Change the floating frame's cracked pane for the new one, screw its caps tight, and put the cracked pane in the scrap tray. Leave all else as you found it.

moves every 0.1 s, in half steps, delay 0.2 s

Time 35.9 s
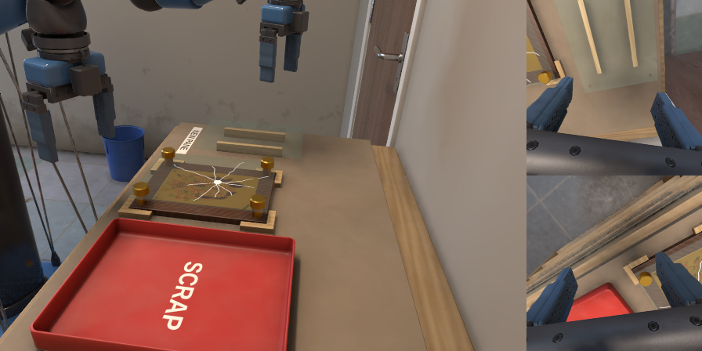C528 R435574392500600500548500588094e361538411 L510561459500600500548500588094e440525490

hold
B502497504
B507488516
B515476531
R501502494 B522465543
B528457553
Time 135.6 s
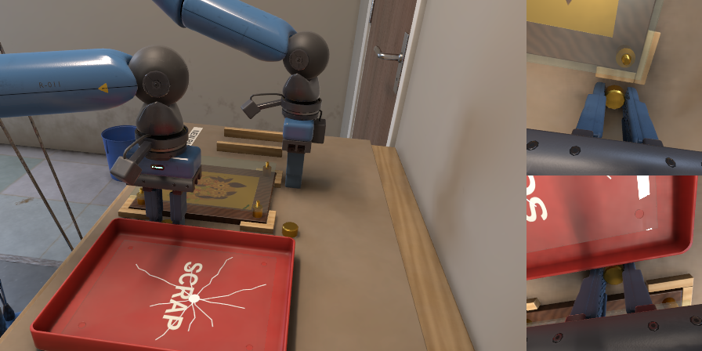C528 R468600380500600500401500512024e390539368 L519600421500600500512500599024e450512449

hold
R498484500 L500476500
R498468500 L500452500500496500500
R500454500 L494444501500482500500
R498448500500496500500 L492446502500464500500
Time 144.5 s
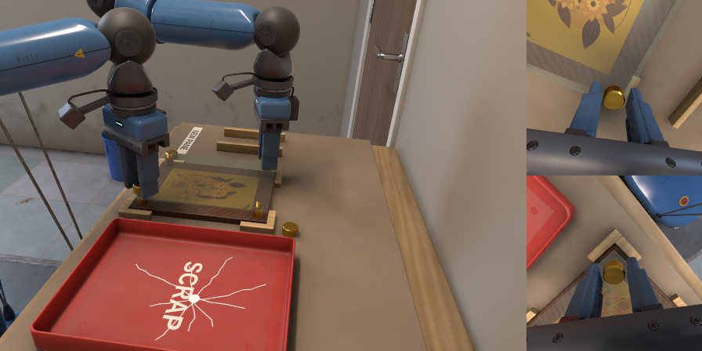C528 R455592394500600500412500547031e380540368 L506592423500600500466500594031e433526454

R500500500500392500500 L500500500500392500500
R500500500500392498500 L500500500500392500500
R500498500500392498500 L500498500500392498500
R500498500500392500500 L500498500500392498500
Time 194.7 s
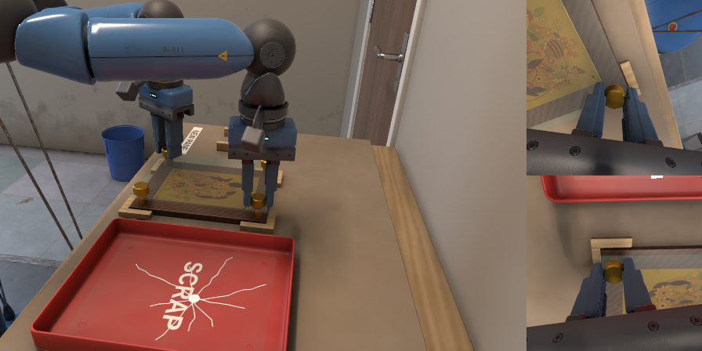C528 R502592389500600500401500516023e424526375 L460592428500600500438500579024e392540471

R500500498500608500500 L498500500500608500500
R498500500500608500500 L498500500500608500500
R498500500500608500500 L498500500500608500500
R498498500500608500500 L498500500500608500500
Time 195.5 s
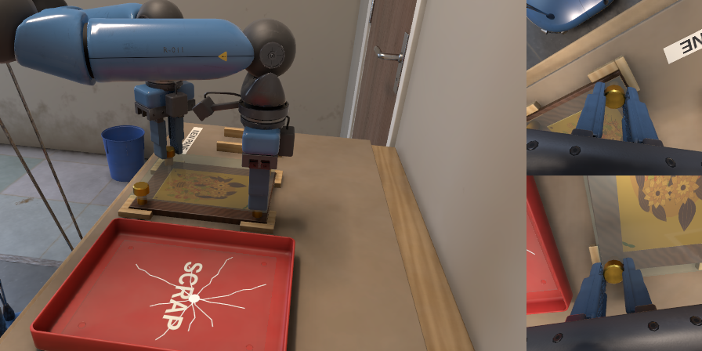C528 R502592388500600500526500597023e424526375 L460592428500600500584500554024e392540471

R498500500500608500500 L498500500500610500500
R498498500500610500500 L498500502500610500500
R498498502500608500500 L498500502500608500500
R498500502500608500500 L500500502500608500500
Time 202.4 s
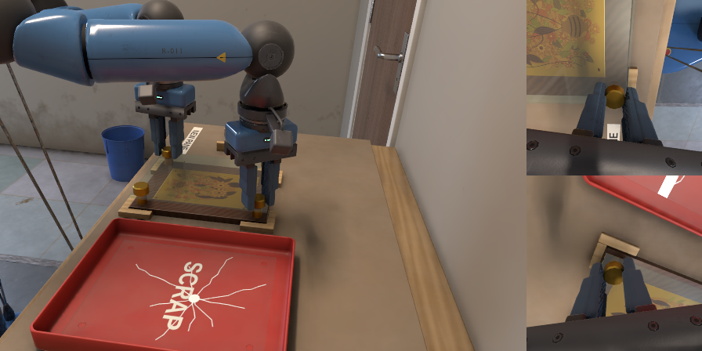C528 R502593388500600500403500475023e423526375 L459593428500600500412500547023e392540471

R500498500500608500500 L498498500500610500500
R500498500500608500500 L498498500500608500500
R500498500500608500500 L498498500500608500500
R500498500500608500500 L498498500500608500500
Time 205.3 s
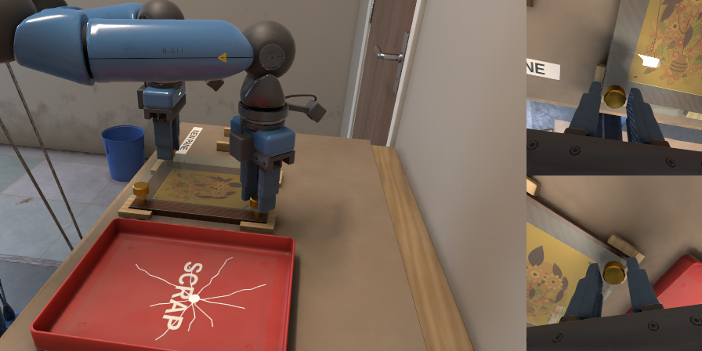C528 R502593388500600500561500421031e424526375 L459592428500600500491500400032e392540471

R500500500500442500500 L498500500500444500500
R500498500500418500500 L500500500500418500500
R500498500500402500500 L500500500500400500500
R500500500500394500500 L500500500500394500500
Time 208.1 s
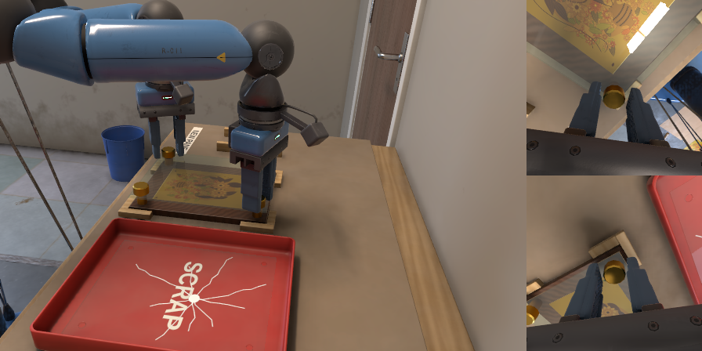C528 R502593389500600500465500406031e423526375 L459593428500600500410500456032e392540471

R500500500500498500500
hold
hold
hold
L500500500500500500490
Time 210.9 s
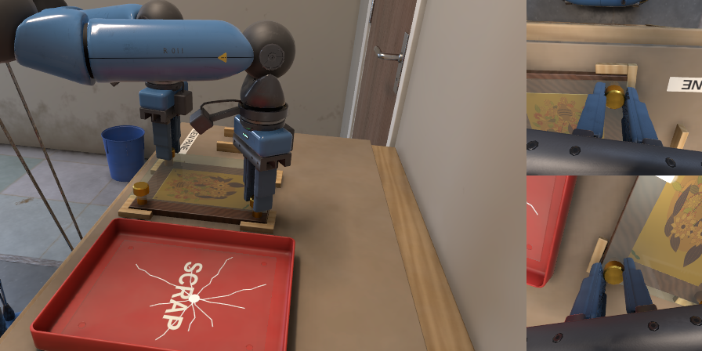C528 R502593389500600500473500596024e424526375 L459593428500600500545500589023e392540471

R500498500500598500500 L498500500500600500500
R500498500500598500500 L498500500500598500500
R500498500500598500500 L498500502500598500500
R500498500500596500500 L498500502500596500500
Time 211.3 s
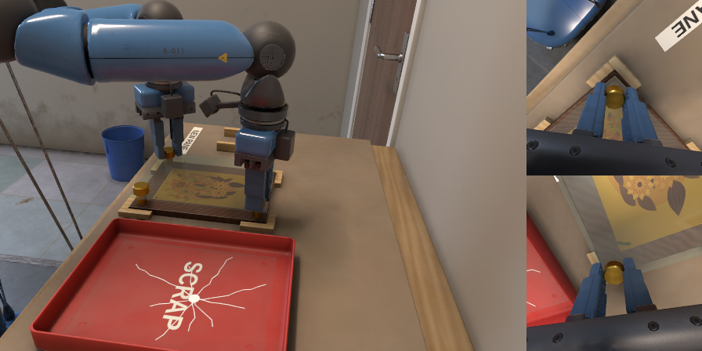C528 R502593389500600500546500589024e424526375 L459593428500600500594500534023e392540471

R500498500500590500500 L498500502500590500500
R500498500500580500500 L498500502500580500500
R500498500500572500500 L498500500500572500500
R500498500500568500500 L498500500502566500500
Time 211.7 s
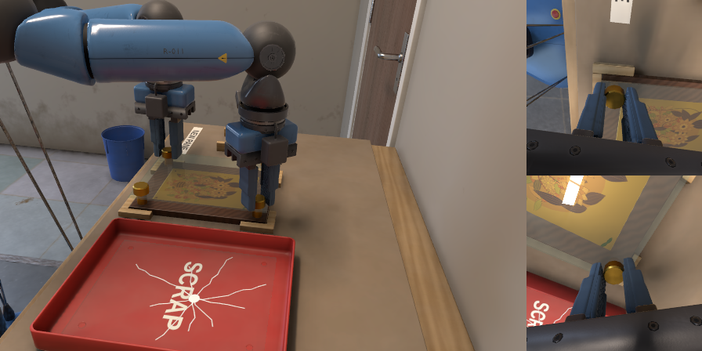C528 R502593389500600500593500537024e424526375 L459593428500600500593500464023e392540471

R500498500500564500500 L498500500502564500500
R500500502500560500500 L498500502500562500500
R500500502500558500500 L500500502500558500500
R500500502500552498500 L500500500500552500500
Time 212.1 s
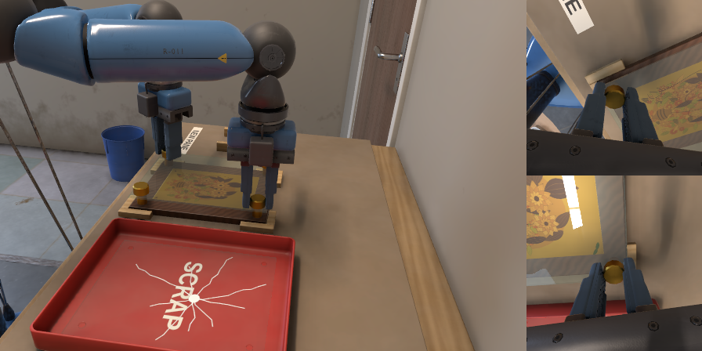C528 R502593388500600500599501488024e424526375 L459593428500600500565500424024e392540471

R500500500500546498500 L498500500500548502500
R500500500500542500500 L498500500500542500500
R500500498500534500500 L500500502500532500500
R500500500500520500500 L500500502500518500500
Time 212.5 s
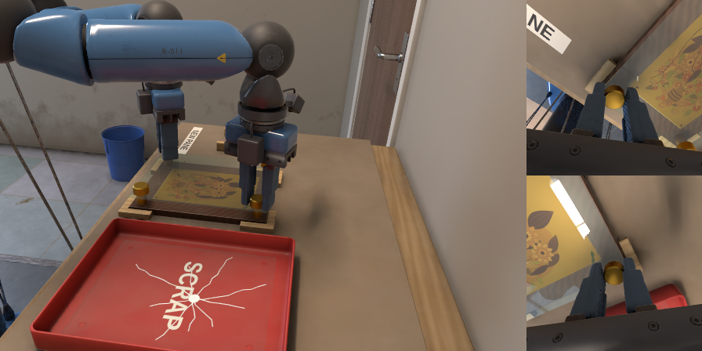C528 R502593389500600500588500453024e424526375 L459593428500600500532500405024e392540471

R500500500
hold
hold
R500500500500502500511 L498500500500502500512
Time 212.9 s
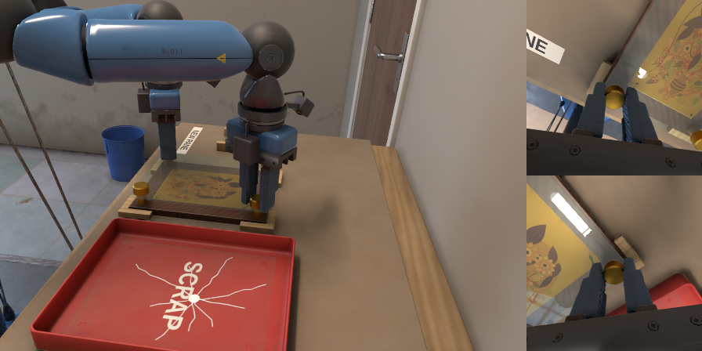C528 R502593389500600500582500442024e424526375 L459593428500600500522500402023e392540471

hold
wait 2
L500500500500502500500
hold
hold
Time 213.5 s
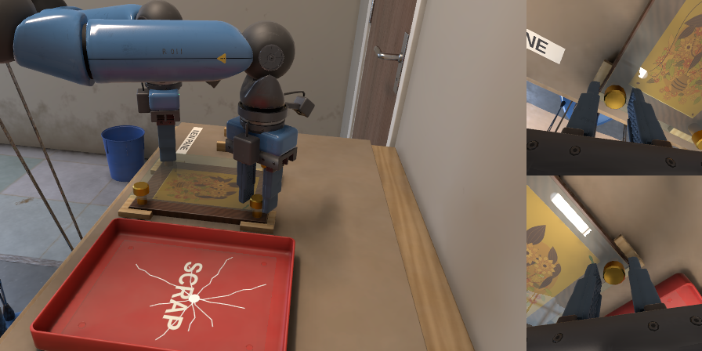C528 R502593389500600500581500442035e424526375 L459593429500600500521500402035e392540471

hold
R498478500 L500480500
R499458496500500498510 L501458504500500498510
R500448478500498490500 L504448522496500491500
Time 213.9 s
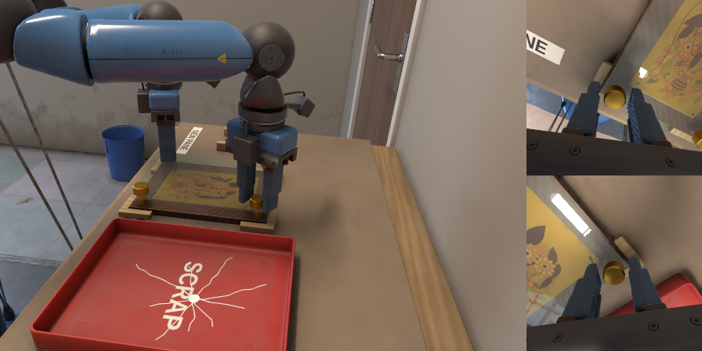C528 R502591389500600500581500442035e423526375 L459591429500600500520500402035e392540471

R497446456501498484520 L508446541493500485520
R498452447502500479500 L510450551492500481500
R498460447502500479525 L510460551494500481515
R498472458501500484500 L508472541495500485500
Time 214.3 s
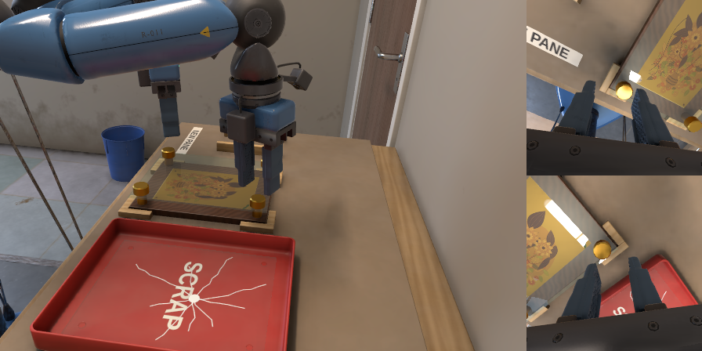C528 R502580381512599501581491442045e416531371 L461580436511599495520493402055e386540475

R500482471500502490500 L506482527496500489500
R501492485499502494500 L503492514
R503498495500500498500 L503498504
hold
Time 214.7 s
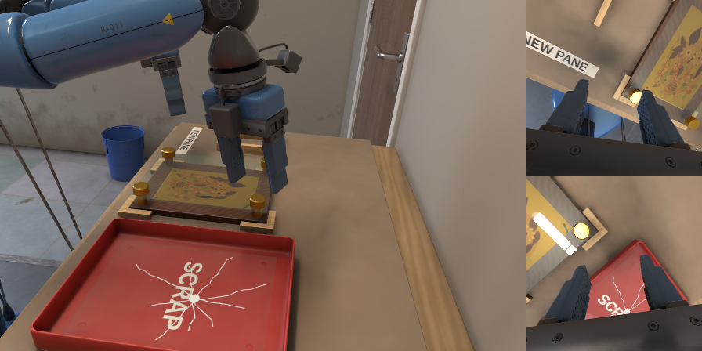C528 R502575374521598501580484442060e411533368 L462575443519598492519488403060e380539477

R500500500
hold
hold
hold
hold
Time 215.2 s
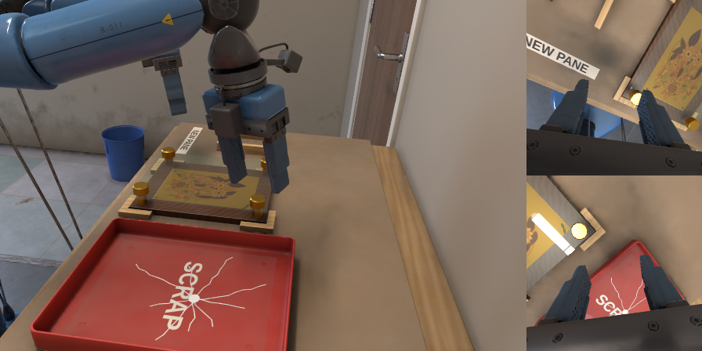C528 R502575374521598502580484442060e411533368 L463575443519598492519488403060e380539477

hold
hold
hold
hold
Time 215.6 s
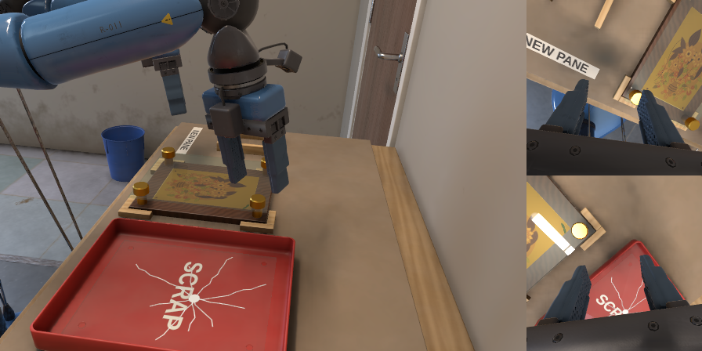C528 R502575374521598502580484442060e411533368 L463575443519598492519488403060e380539477

hold
hold
hold
hold
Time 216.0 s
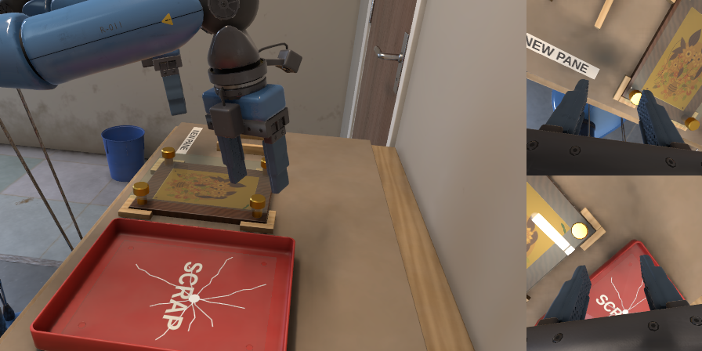C528 R502575374521598502580484442060e411533368 L462575443519598492519488403060e380539477

done
